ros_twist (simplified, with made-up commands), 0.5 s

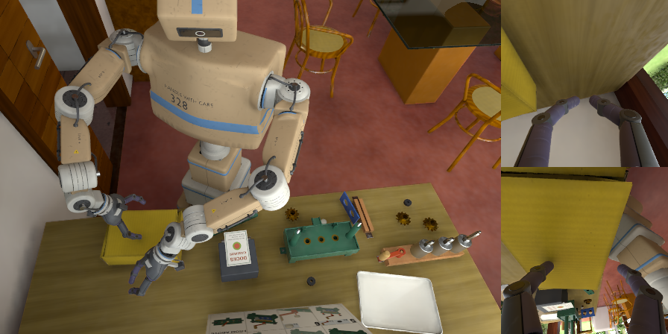R 432 -59 112, -29 33 -90, -90 -42 13, 100, tips 0 -57 146, 0 60 147. L 615 41 119, 57 -44 -69, 76 60 24, 14, tips 0 16 146, 0 -15 147. Base. Camera 703 392 1047, -54 -17 -82, -38 93 5

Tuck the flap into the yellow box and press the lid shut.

right_twist: {linear: {x: 0.074, y: 0.033, z: 0.017}, angular: {x: 0.18, y: -0.37, z: 0.00}}
right_gripper: {position: 0.103}
right_thumb: {thumb_x: 0.000, thumb_y: -0.017, thumb_z: -0.003}
right_index: {index_x: 0.000, index_y: 0.000, index_z: 0.000}
left_twist: {linear: {x: -0.001, y: 0.000, z: 0.002}, angular: {x: 0.00, y: 0.00, z: 0.00}}
left_gripper: {position: 0.014}
left_thumb: {thumb_x: 0.000, thumb_y: 0.000, thumb_z: 0.000}
left_index: {index_x: 0.000, index_y: 0.000, index_z: 0.000}
cmd_vel: {linear: {x: 0.000, y: 0.000}, angular: {z: 0.000}}
